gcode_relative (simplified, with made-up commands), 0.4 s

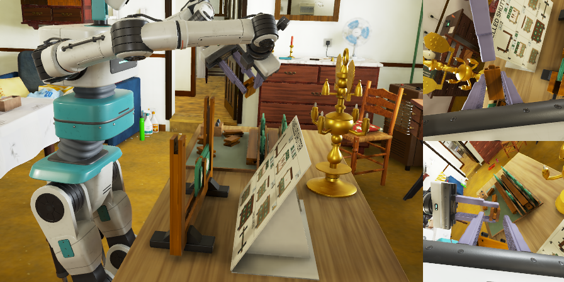R 551 -33 355, -20 82 -54, 68 -28 -67, 47. L 538 15 322, 68 -28 -67, -70 -50 -50, 35. Base. Camera 725 -1309 546, -21 93 -29, 97 23 3

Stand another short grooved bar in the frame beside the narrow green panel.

T1 G91 G1 X-4.6 Y21.5 Z-16.7
T2 G91 G1 X0.0 Y0.0 Z0.0 A0.0 B0.0 C0.0 S25.1
